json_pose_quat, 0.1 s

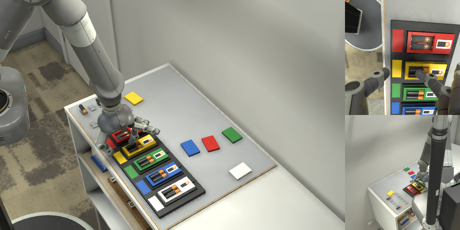R 425 -61 71, 6 2 -100, 95 29 6, 57, tips 0 -41 176, 30 119 162, 0 40 178, -30 123 158. Base. Camera 299 -1163 1248, 19 70 -69, 96 -29 -2
{"arm": {"position": [0.425, -0.061, 0.071], "rotation": [0.017, 0.595, 0.804, 0.023], "gripper": 0.057, "thumb": [0.000, -0.041, 0.176], "index": [0.030, 0.119, 0.162], "middle": [0.000, 0.040, 0.178], "ring": [-0.030, 0.123, 0.158]}, "base": [0.000, 0.000, 0.000]}

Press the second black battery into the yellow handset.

{"arm": {"position": [0.424, -0.060, 0.061], "rotation": [0.016, 0.595, 0.803, 0.023], "index": [0.030, 0.124, 0.158], "middle": [0.000, 0.039, 0.178], "ring": [-0.030, 0.124, 0.157]}}
